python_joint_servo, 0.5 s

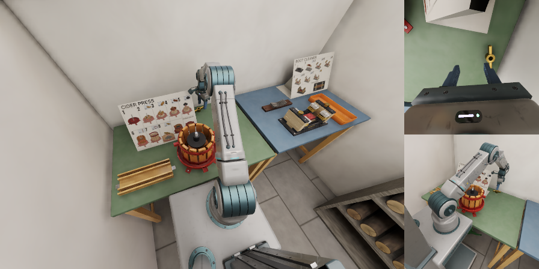R joints 12 55 4 67 -3 56 -115, 705 -114 121, 3 1 -100, 96 28 3, 57. Torso joints 560. Base. Camera -6 126 763, 57 -19 -80, -32 -95 0
arm.servo_j([0.213, 0.957, 0.064, 1.176, -0.045, 0.982, -2.011])
arm.gripper.move(0.057)
torso.move(0.560)
base.move(0.000, 0.000, 0.000)

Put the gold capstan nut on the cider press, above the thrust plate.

arm.servo_j([0.186, 1.259, 0.080, 0.724, -0.068, 1.122, -2.049])
